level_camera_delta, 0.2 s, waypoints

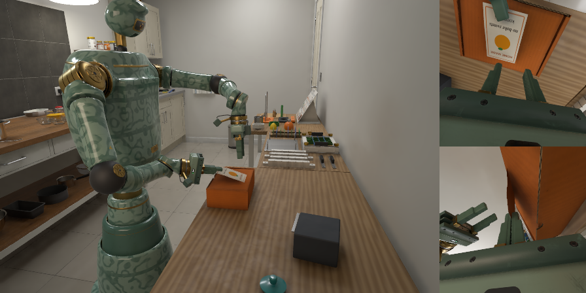R -15 393 1011, 95 20 25, -22 97 6, 0. L 73 339 1037, 5 99 -13, 22 11 97, 40. Base. Camera 500, -1 28 96, 100 3 0

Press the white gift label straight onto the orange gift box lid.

R498510500500500501499 L500540460511499496500 B499499500
